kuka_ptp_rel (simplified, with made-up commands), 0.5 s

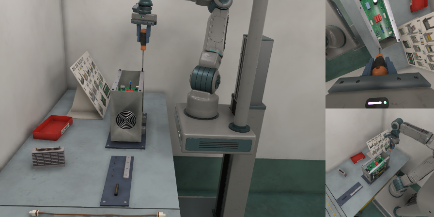R joints 118 37 120 109 -31 90 -63, 341 -182 406, 1 0 -100, 94 -34 1, 33. Torso joints 505. Base. Camera 320 1250 639, -6 -92 -38, -100 4 6

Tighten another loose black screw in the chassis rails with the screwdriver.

PTP_REL {A1 8.25, A2 -7.81, A3 -0.37, A4 0.00, A5 6.24, A6 -4.94, A7 25.02}
GRIP(22.7)
